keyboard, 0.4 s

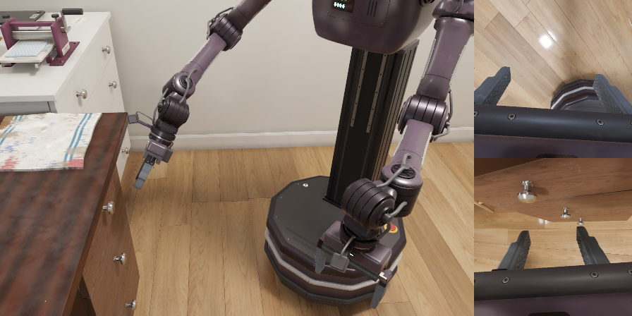R -259 685 851, -46 79 -41, -17 38 91, 61. L 219 655 496, 0 100 0, -75 0 66, 110. Camera 1331, 0 58 81, 100 -1 0

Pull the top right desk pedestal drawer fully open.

R> a31 r5 s40 k7 e9 j3 L> d15 s34
